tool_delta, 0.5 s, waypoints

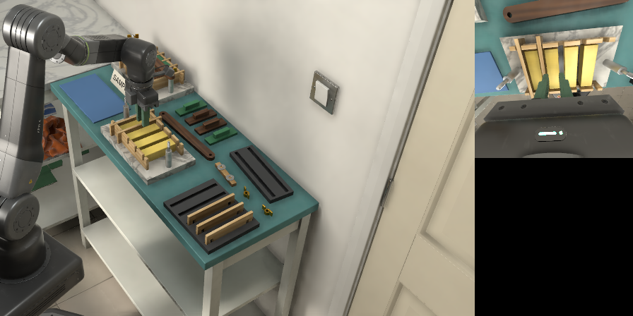R -196 1136 1424, 0 100 0, 60 0 -80, 20. Base. Camera 1234, 5 66 75, 100 -7 0

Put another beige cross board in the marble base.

R501669463501500499500 B500500500
